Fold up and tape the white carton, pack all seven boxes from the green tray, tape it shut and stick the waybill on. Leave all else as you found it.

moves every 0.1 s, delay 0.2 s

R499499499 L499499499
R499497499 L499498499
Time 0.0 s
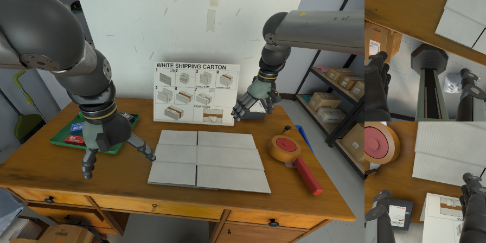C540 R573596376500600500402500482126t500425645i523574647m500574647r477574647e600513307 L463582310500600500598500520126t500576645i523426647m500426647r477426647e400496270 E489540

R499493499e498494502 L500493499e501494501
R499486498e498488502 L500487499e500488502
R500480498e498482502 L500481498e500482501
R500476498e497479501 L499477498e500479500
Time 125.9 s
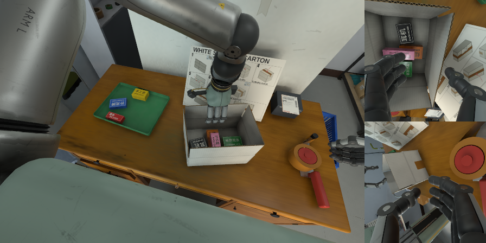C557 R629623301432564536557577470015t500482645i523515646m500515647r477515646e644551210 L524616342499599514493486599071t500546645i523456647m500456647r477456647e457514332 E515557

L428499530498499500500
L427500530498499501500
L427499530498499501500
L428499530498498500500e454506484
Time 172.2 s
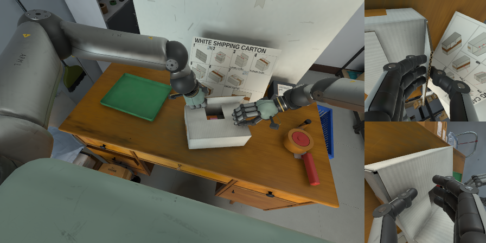C557 R563641341424564497436424506028t500476645i523522646m500522646r477522647e626548276 L520631361531582549495450586000t500512644i523495645m500495646r477496646e428549338 E515557

Rt500487502 L501516483519500501500
L501516485516500501500t500490495i500503499m500504498r500505498
Rt500488502 L500512488505501500500t500496499i500501500m500501500r500502500
Rt500488503 L500508492493501500500t500501500i500499500m500499500r500501500
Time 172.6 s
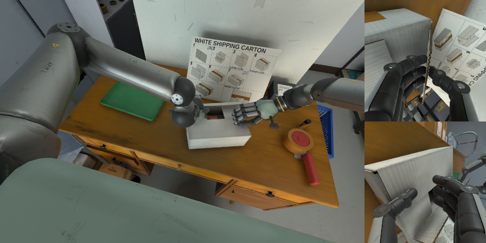C557 R562641342424564497436424506028t500477645i523522646m500522646r477522647e626548276 L520636356530565570496428569000t500512644i523495645m500495646r477495646e438557339 E515557

L500504494486500500500r500500499
L500503495482500499500t500499500i500499500m500500499r500501499
L500504495479500499500t500498499i500499500
L500504495476500499500t500498499i500497500m500498500r500499499
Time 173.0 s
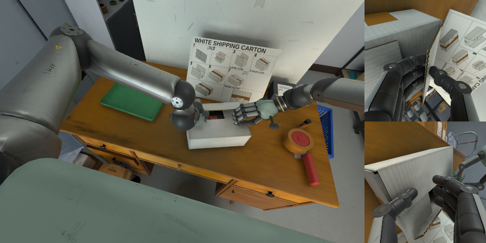C557 R562641342424564497436424506027t500477645i523522646m500522646r477522647e626548276 L520639353531575559496440580003t500516645i523495645m500495646r477494646e433555339 E515557

L500505495474500499500t500502499i500494500m500494501r500495499
L500506495472501499500t500498499i500496501m500495501
L500507495472501499500t500501499i500493501m500492501r500493499e492499499
Rt500488502 L500508496473500499500m500494500r500494499
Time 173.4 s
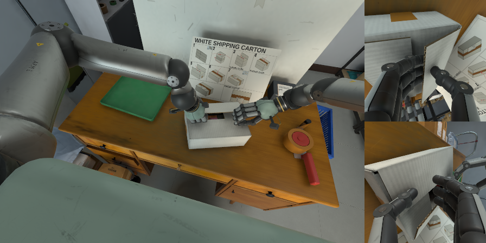C557 R562641342424564497436424506027t500477645i523522646m500522646r477522647e626548276 L520640351532590528495472596011t500520645i523491645m500491646r477489646e427554337 E515557

L500507497476500499500t500502498i500492501m500493499r500493500
L500507497480501499500t500500499m500495500r500497501
L499506496486501500500t500503498i500492500m500494500r500495501
L499506495490500500500m500496500
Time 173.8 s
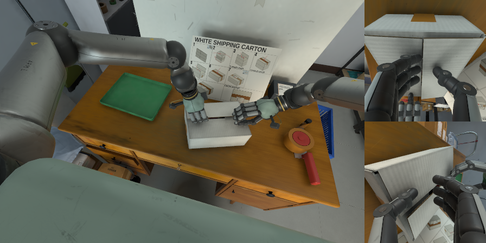C557 R562640341424564497436424506027t500477645i523522646m500522646r477522647e626548275 L520641350533594501495501600022t500523645i523485646m500484646r477483646e426553337 E515557

L500506495494500500500t500506499i500489501m500493500r500493500
L499506495t500510500i500485501m500491500r500491500
Lt500511500i500482501m500491500r500491500
Lt500511501i500483501m500494500r500494500
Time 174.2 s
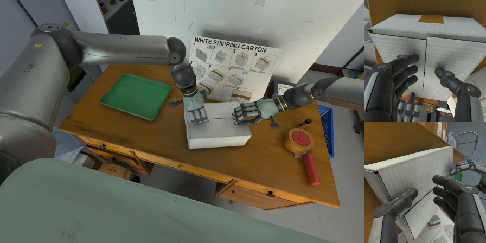C557 R562640341424564497436424506027t500477644i523522646m500522646r477522647e626548275 L521642349534594490495513599034t500528643i523478645m500476646r477476646e427555337 E515557

Lt500511501i500487501
hold
R501502498 Lt500502502i500502500
R506493498 Lt500500502i500504500
